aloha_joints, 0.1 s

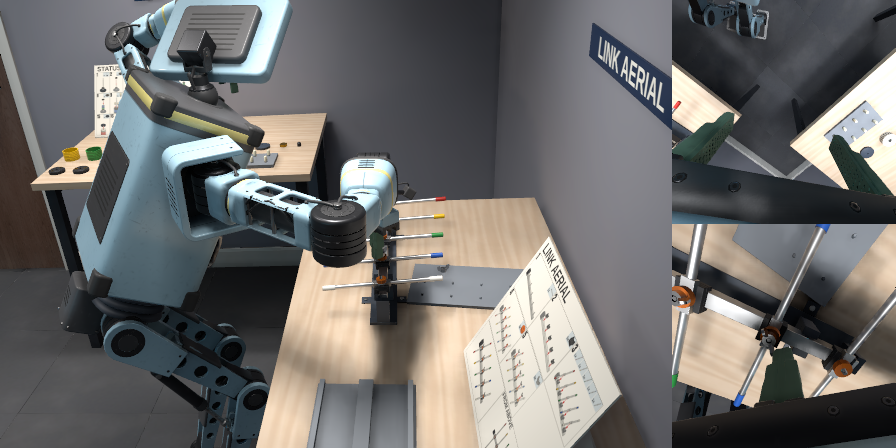R joints 119 73 -91 129 89 -88 -133, 392 -325 874, 0 0 -100, 16 -99 0, 0. L joints 44 117 25 125 135 -103 44, 289 355 1136, 0 0 -100, 0 100 0, 110. Torso joints 363. Base. Camera -213 -1485 1628, 36 81 -46, 90 -43 -7
[0.760, 2.033, 0.441, 2.188, 2.357, -1.794, 0.762, 1.00, 2.080, 1.282, -1.590, 2.257, 1.547, -1.543, -2.323, 0.00, 0.363, 0.000, 0.000, 0.000]

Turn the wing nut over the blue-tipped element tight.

[0.760, 2.033, 0.441, 2.188, 2.356, -1.794, 0.762, 1.00, 2.071, 1.203, -1.580, 2.263, 1.549, -1.549, -2.239, 0.00, 0.363, 0.000, 0.000, 0.000]
